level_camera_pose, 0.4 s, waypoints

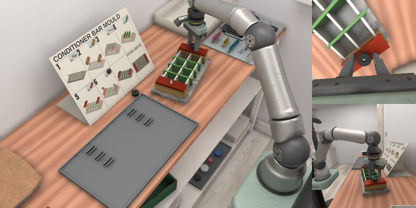R 163 970 1281, 0 100 0, -51 0 86, 42. Camera 1062, 0 72 69, 100 0 0
R541742570500600500449500586042

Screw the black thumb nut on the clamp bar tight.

R541742570500600500449500586003
